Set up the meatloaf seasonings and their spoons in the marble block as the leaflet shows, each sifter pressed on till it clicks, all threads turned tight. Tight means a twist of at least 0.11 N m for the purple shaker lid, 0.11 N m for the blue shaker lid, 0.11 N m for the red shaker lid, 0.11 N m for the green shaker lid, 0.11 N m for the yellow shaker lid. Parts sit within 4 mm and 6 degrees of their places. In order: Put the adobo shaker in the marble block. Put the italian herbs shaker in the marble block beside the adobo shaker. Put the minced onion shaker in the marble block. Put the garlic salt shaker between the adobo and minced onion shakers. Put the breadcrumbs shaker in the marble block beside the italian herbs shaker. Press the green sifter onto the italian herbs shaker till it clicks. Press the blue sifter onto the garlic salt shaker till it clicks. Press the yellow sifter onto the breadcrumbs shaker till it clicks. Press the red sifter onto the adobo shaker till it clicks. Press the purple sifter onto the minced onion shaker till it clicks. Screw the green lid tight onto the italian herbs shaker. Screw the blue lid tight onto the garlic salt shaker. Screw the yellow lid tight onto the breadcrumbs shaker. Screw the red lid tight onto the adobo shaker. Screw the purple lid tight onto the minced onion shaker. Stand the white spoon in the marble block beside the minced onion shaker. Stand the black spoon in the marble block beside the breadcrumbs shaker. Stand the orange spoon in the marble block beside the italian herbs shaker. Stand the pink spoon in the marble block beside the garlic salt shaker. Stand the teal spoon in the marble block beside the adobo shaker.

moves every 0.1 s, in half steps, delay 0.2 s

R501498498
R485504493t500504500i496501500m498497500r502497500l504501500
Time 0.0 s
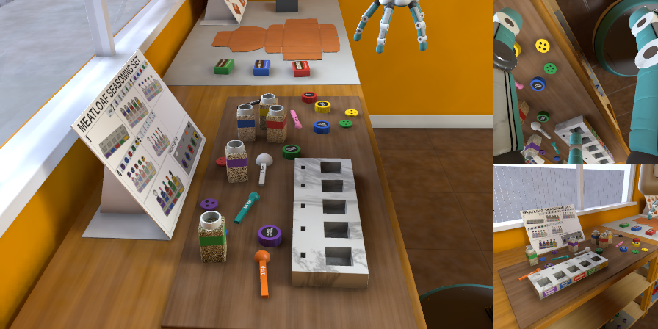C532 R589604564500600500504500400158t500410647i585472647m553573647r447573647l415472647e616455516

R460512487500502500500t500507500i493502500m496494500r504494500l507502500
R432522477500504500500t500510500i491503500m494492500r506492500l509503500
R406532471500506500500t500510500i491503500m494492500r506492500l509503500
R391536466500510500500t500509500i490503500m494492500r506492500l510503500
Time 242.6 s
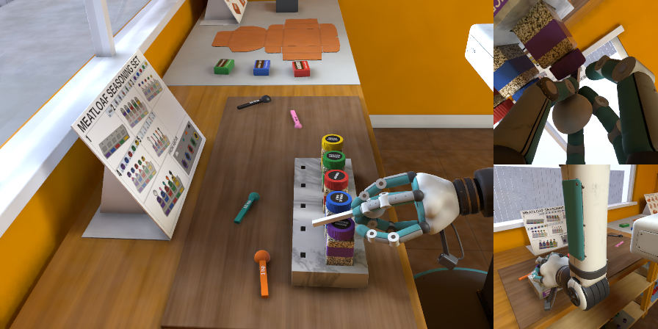C532 R543630414404526509474403504006t500491648i529491647m506508647r492511648l471490646e607510418

R483460520469494460500
R478464520468494458500
R474470521468494456500
R470474520472494453500
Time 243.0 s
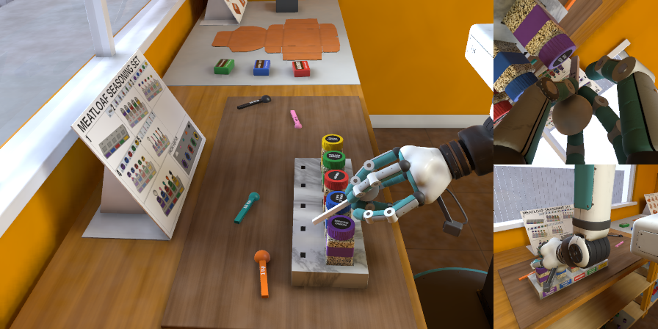C532 R540622417414551497450416522005t500491648i529491647m506508647r492510648l471490646e606488440

R470478520476494452500
R474484514486494461500
R480492510494492473500
R482496504497492478500
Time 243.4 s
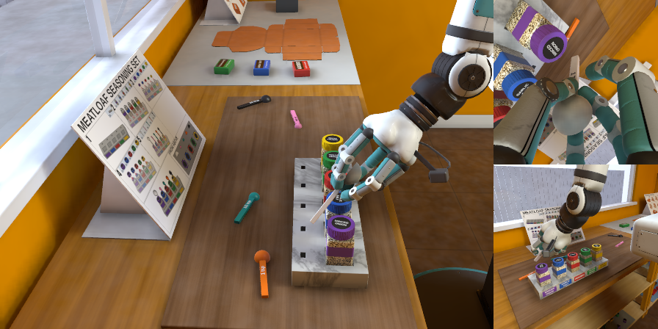C532 R534618421436575481425444534005t500491648i529491647m506508647r492510648l471490646e606478460

R484496503497492478500
R480496504500490475500
R468500502511484466500
R459504497520474460500
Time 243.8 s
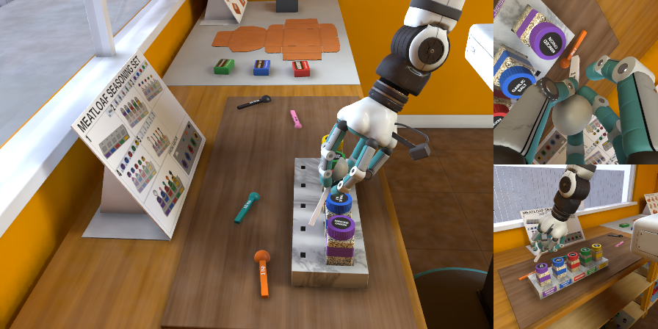C532 R530617421452584476414459529005t500491648i529491647m506508647r492510648l471490646e604477465

R468504496527452477500
R487504496529426501500
R499502497527412513500
R499502497525408515500
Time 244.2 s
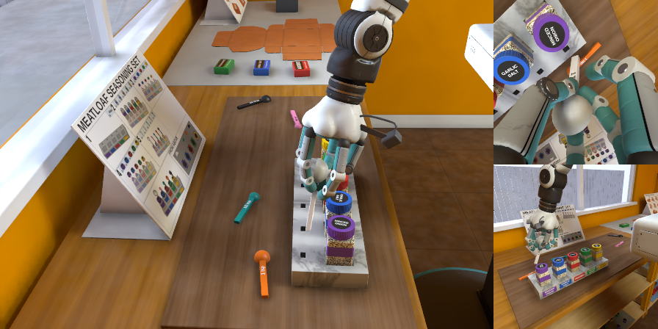C532 R523619421476595481403475497005t500491648i529491647m506508647r492510648l471490646e597481463

R496504499523410514500
R496506499521410511500
R496504499520410511500
R496504499518410508500
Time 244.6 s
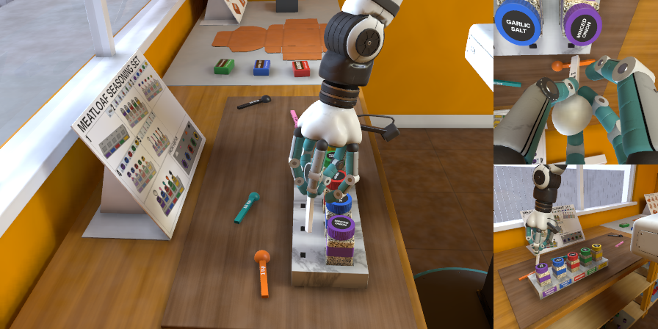C532 R523620420478596483432473432005t500491648i529491647m506508647r492510648l471490646e595483462

R494506498516410508500
R494506498516410508500
R495504496515408505500
R495506496516406503500
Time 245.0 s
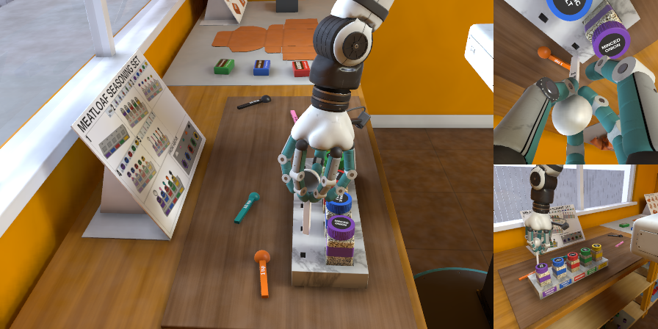C532 R521622419484597483493482402005t500491648i529491647m506508647r492510648l471490646e592485461

R493506496514404503500
R495508496512404502500
R492508497510404501500
R494508498509404499500
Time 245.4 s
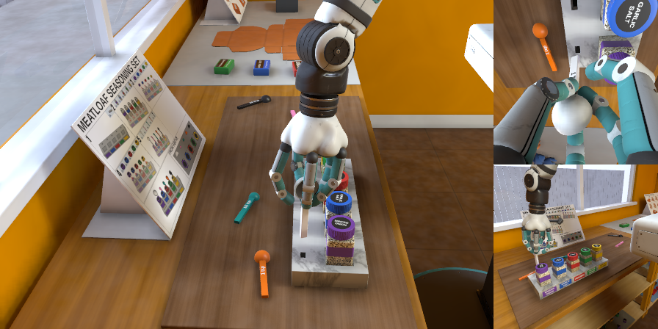C532 R520623418493599486561493421005t500491648i529491647m506508647r492510648l471490646e587489459

R494508498506402500500
R496508499502402501500
R498506499500426500500
R499502502500466500500
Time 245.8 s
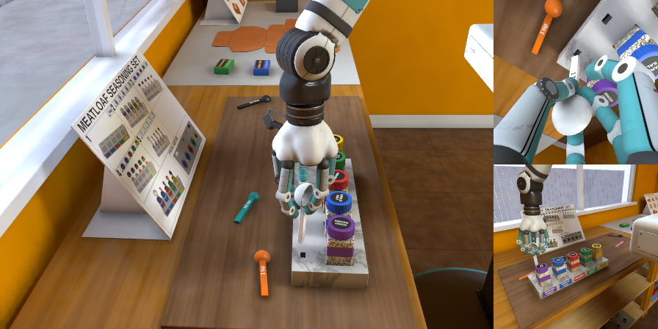C532 R518626417502600490598496483005t500491648i529491647m506508647r492510648l471490646e583494457

R501500503500492500500
hold
hold
R504504501499496497500
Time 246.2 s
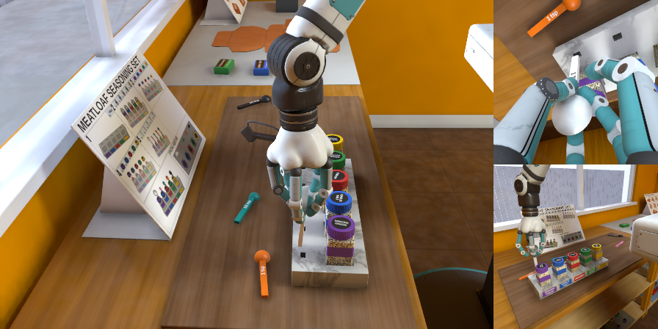C532 R518627417505600491600496507005t500491648i529491647m506508647r492510648l471490646e582495457

R504512501497494495500
R502516501496494492500
R501514503498494493500
R503506503499496496500
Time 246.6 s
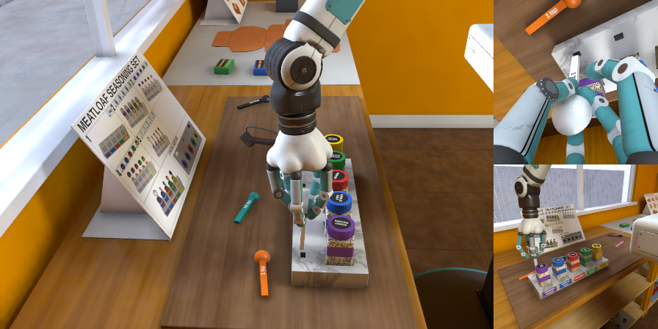C532 R518629417509599490599492511005t500491648i529491647m506508647r492510648l471490646e580497457

R504500501498498499500
hold
hold
R499498502
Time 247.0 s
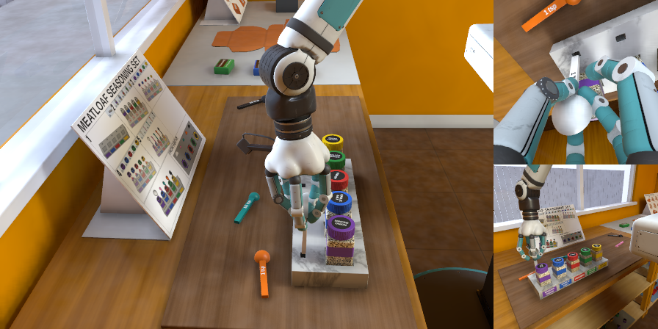C532 R518631417511599489599491513005t500491648i529491647m506508647r492510648l471490646e579498457

R499500502
R501502503
R503504503
R501506503
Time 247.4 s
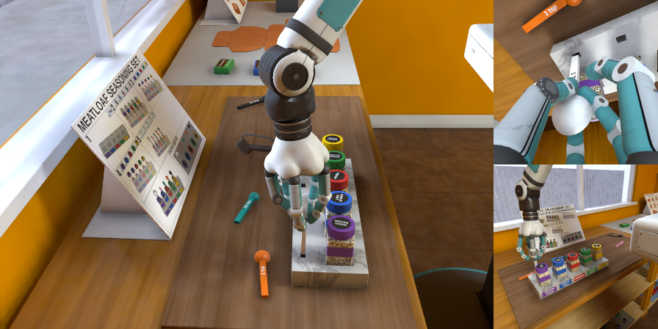C532 R518631417511599489599491513005t500491648i529491647m506508647r492510648l471490646e578499457

R501508503
R502510501
R502512501
hold
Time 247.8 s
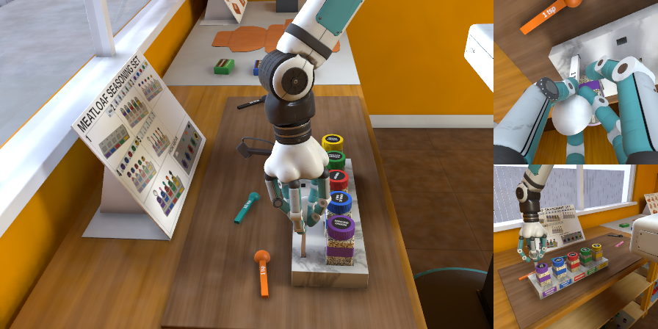C532 R518633417511599489599491513005t500491648i529491647m506508647r492510648l471490646e577500456

hold
R503498503
hold
R502500501
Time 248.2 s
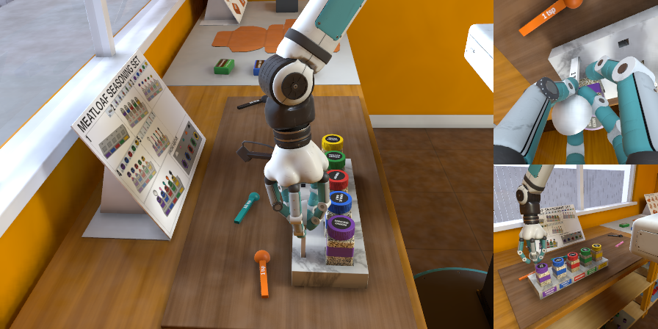C532 R518635417511599489599491513005t500491648i529491647m506508647r492510648l471490646e577501456

R502508501
R501516503
R501518503
R501516503
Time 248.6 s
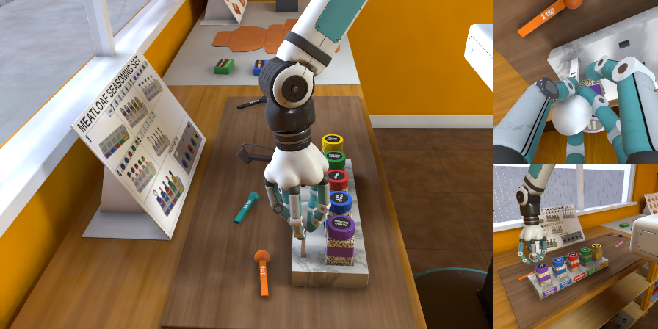C532 R518637417511599489599491513005t500491648i529491647m506508647r492510648l471490646e576502456

hold
hold
R502498501
hold
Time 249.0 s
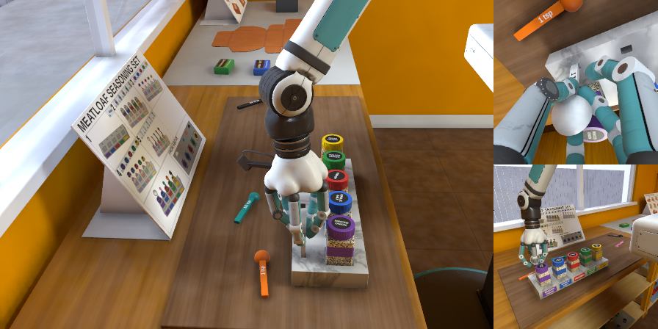C532 R518639417511599489599491513005t500491648i529491647m506508647r492510648l471490646e575503455

Rt500495500i504499500m502503500r498502500l496499500
Rr498503500
Ri503499500
Rt500495500m502503500
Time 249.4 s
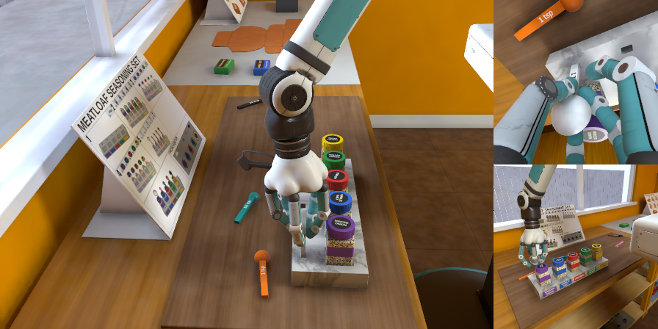C532 R518639417511599489599491513009t500488647i532490647m507509646r491511648l469490646e575504455

Rt500495500m502503500r499502500
Rt500495500m502503500r499502500
Rt500496499m502503500r499503500
Rt500496499m502503500
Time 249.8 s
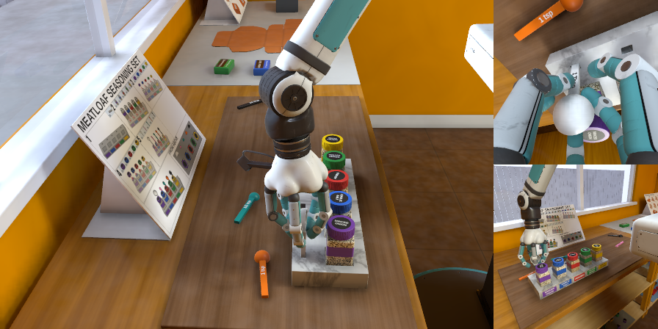C532 R518639417511599489599491513017t500482647i533490647m509512646r489514648l467489646e575504455

Rt500496499m502503500r500501499
Rt500496499m502503500
Rt500496499m502503500
Rt500495499m502503500r500500499
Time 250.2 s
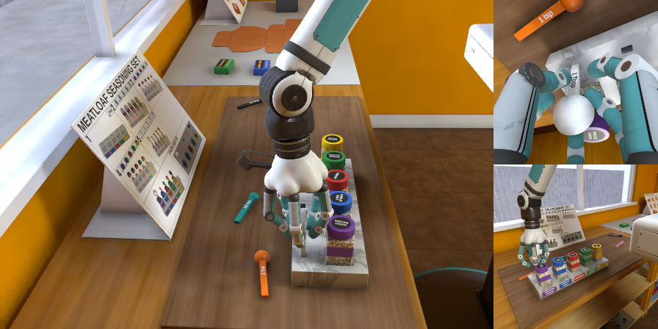C532 R518639417511599489599491513024t500478646i533490647m512515646r489515647l467489646e575504455

Rt500493500m502503500
R501496503t500492501m502503500
R501480503t500493501m502504500
R504462501
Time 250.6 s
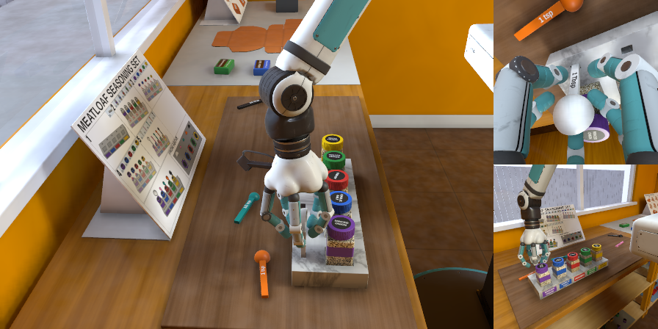C532 R518639417511599489599491513032t500470646i533490647m514519646r489515646l467489646e575503455

R508444503
R510434501
R513434500
R517442499
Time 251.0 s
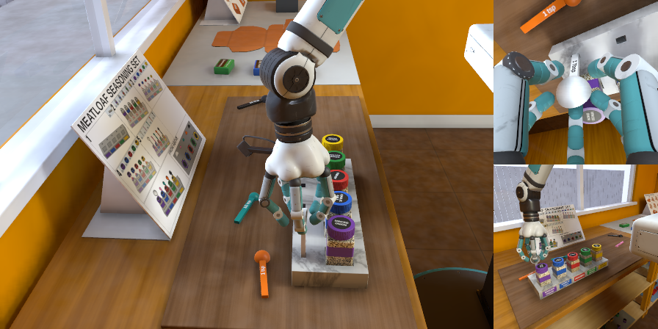C532 R519628417510599489599491513037t500466646i533490647m515521646r489515646l467489646e580497457

R513464500
hold
hold
hold
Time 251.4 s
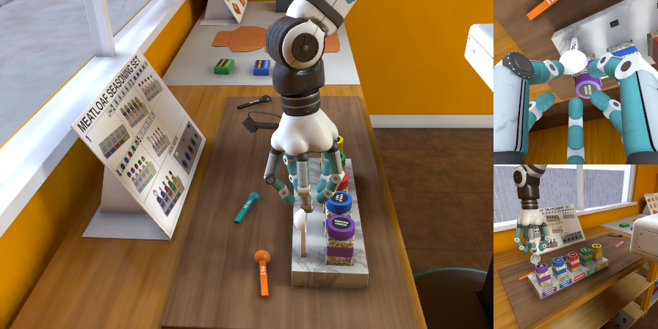C532 R521620417510599489599491513037t500466646i533490647m515522646r489515646l467489646e584492459

Rt500504502m502503500r498503500
hold
Rt500504502m503503500
Rt500507500m503504500r498503500
